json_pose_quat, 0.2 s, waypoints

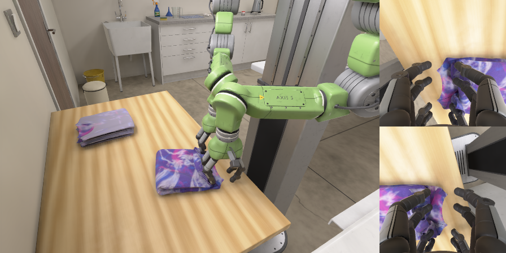R 196 34 37, 1 0 -100, -98 21 0, 45, tips 18 -31 147, 18 30 147, -18 30 147, -18 -30 147. L 224 150 37, 0 0 -100, 98 -21 0, 44, tips 19 30 147, 18 -30 147, -18 -31 147, -18 30 147. Base. Camera 465 533 518, -28 -78 -57, -94 33 1
{"right": {"position": [0.196, 0.034, 0.037], "rotation": [0.003, -0.629, 0.777, -0.001], "gripper": 0.045, "thumb": [0.018, -0.031, 0.147], "index": [0.018, 0.030, 0.147], "middle": [-0.018, 0.030, 0.147], "ring": [-0.018, -0.030, 0.147]}, "left": {"position": [0.224, 0.150, 0.037], "rotation": [0.001, 0.777, 0.629, 0.000], "gripper": 0.044, "thumb": [0.019, 0.030, 0.147], "index": [0.018, -0.030, 0.147], "middle": [-0.018, -0.031, 0.147], "ring": [-0.018, 0.030, 0.147]}, "base": [0.000, 0.000, 0.000]}

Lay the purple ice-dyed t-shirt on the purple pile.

{"right": {"position": [0.200, 0.033, 0.054], "rotation": [0.000, -0.629, 0.777, 0.000], "thumb": [0.018, -0.030, 0.147], "index": [0.018, 0.031, 0.147]}, "left": {"position": [0.229, 0.149, 0.054], "rotation": [0.001, 0.773, 0.635, 0.000], "middle": [-0.018, -0.030, 0.147], "ring": [-0.018, 0.031, 0.146]}}
